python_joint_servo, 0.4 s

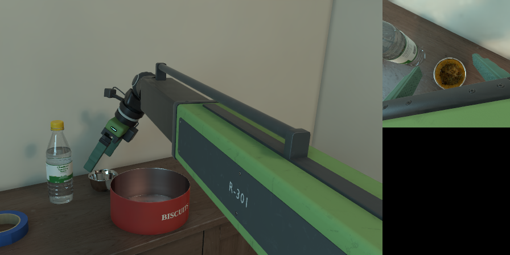R joints 60 255 28 -73 -61, 572 -678 91, 53 -3 -85, -5 -100 0, 110. Torso joints 608. Camera 169 246 487, 15 -95 -29, -98 -17 5
arm.servo_j([1.048, 0.255, 0.482, -1.279, -1.072])
arm.gripper.move(0.110)
torso.move(0.608)

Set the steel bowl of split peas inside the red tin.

arm.servo_j([1.051, 0.254, 0.491, -1.276, -1.077])
torso.move(0.590)
